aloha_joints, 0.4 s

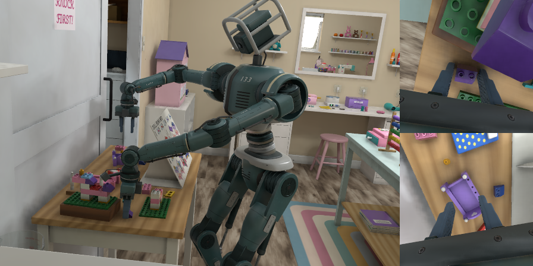R joints 94 84 -108 91 -90 76 -50, 391 -520 153, -1 -1 -100, -84 54 0, 42. L joints 68 2 -91 32 -101 68 7, 598 81 16, 5 -2 -100, -42 -91 0, 41. Torso joints 424. Base. Camera 1039 1290 638, -49 -83 -24, -87 49 8
[1.194, 0.036, -1.582, 0.564, -1.767, 1.189, 0.129, 0.37, 1.642, 1.464, -1.893, 1.590, -1.573, 1.329, -0.875, 0.38, 0.424, 0.000, 0.000, 0.000]

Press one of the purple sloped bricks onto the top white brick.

[1.194, 0.035, -1.582, 0.564, -1.767, 1.189, 0.129, 0.01, 1.642, 1.464, -1.893, 1.590, -1.573, 1.329, -0.875, 0.38, 0.424, 0.000, 0.000, 0.000]
